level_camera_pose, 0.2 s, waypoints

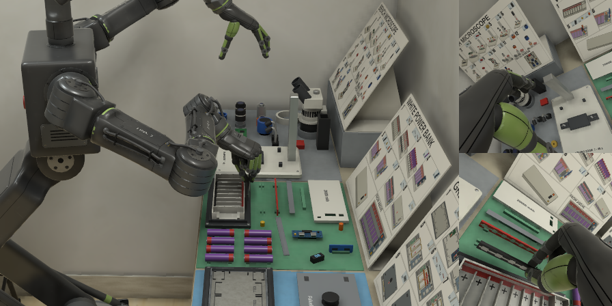R 56 891 1746, 10 99 -3, 98 -11 -15, 0, tips 15 39 124, 16 53 125, 6 44 65, -10 41 57, -22 41 52. L 42 626 1948, 0 100 0, -98 0 -17, 96, tips 15 12 123, 21 -106 124, 4 -106 125, -13 -107 122, -28 -104 102. Base. Camera 1743, 0 43 90, 100 -1 0
R514723687510599497598489485000t500500500i500500500m500500500r500500500l500500500 L511657737500600500402500483096t500500500i500500500m500500500r500500500l500500500 B500500500

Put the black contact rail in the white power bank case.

R503722687510599495599490488000t501512495i502489496m500501498r500501498
